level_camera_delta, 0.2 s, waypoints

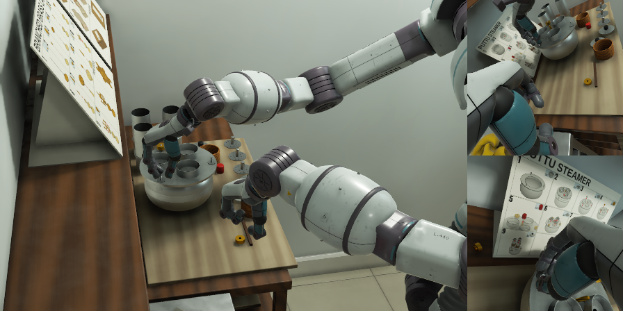R -182 1010 1581, 1 100 -1, -94 1 35, 10, tips 21 43 153, 34 73 155, 9 74 155. L 27 970 1274, 0 100 0, 66 0 -75, 18, tips 24 -32 133, 25 -85 135, 9 -55 93. Base. Camera 1174, 0 52 85, 100 -1 0

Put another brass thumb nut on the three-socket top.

R501496504501449500501t500500500i500500500m500500500 L500499502500500500501t500499501i500499500m500500500 B500500500
